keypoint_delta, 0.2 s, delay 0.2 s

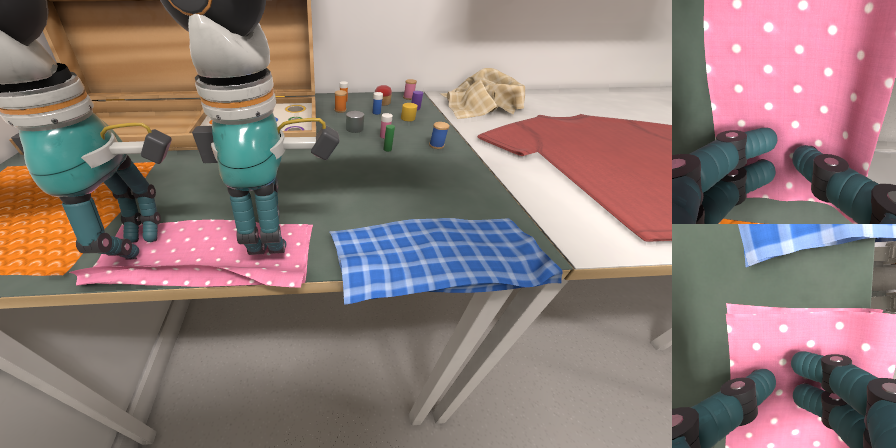R -79 242 253, 2 100 1, 6 1 -100, 10, tips 0 -14 146, 12 13 147, -12 13 147. L -241 245 246, -1 100 0, 6 0 -100, 10, tips 0 14 145, 12 -13 146, -12 -13 147. Base. Head -3 42. Camera 263, 0 67 74, 100 0 0

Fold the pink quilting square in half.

R500503495500501506501501497t500500500i500500500m500500500 L500500495500501496500501505t500500500i500499501m500499500 B500500500
